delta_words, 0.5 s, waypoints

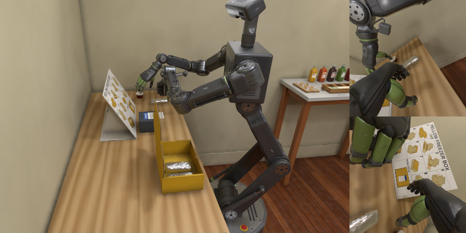R -177 638 1592, -27 94 20, -60 0 -80, 85, tips 15 -3 124, 21 97 125, 4 96 125, -13 97 121, -27 95 107. L -36 639 1471, 0 100 1, 30 1 -95, 59, tips 15 -10 124, 21 -84 125, 4 -84 125, -12 -84 121, -27 -86 109. Base. Camera 1565, 1 47 88, 100 -2 0

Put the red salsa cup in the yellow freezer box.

R right 0 tipaway 0t500500500i500500500m500500500r500500500l500503498 L right 0 close 1t500500500i500500500m500500500r500500500l500500500 B537410466
